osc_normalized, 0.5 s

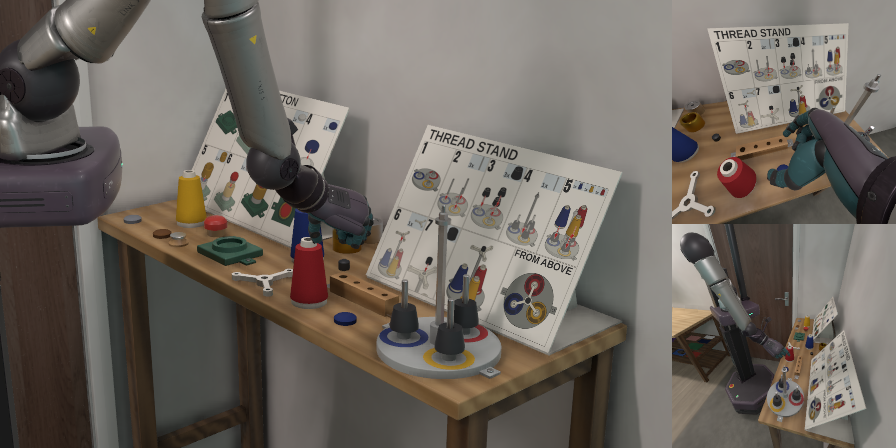R 494 96 151, -3 57 -82, 100 5 0, 38, tips 15 10 124, 15 83 126, 7 43 74, -10 41 66, -22 39 59. Base. Camera 359 -1384 674, 8 94 -32, 100 -9 0

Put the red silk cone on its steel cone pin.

[-0.155, 0.264, -0.125, -0.001, -0.002, 0.330, 0.20, 0.000, 0.000, 0.000, 0.000, 0.000, 0.000, 0.000, 0.000, 0.000, 0.000, 0.000, 0.000, 0.000, 0.000, 0.000, 0.000, 0.000, 0.000]
